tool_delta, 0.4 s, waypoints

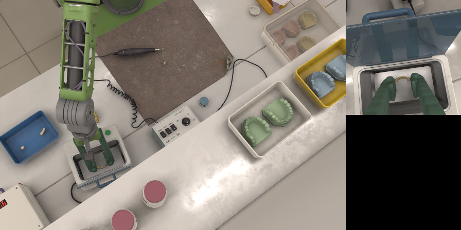R -154 1258 250, 10 97 -21, -92 1 -40, 32. Camera 1356, 6 95 31, 100 -6 0

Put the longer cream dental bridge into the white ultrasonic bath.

R498500514499501500512
